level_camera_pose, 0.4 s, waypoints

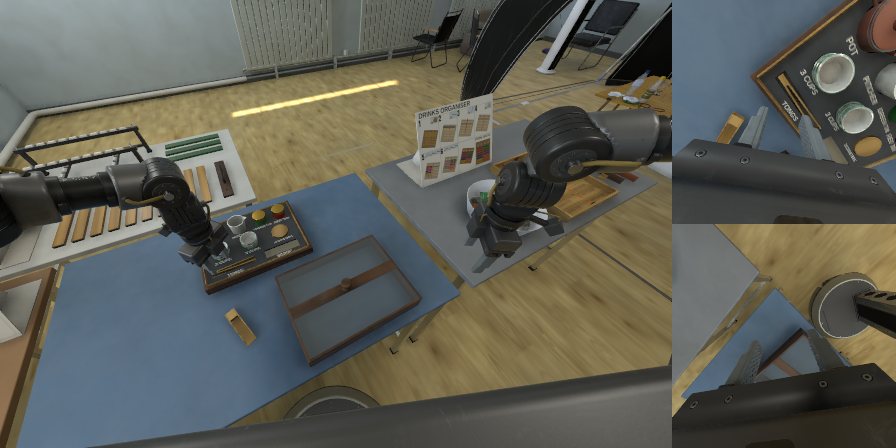R 319 471 310, 0 100 0, -11 0 -99, 64. L -332 590 361, 0 100 0, 36 0 93, 44. Base. Camera 693, 0 76 65, 100 0 0
R580618328500600500489500401064 L417647340500600500536500593044 B500500500

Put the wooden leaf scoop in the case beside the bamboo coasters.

L433656307500600499568501573044
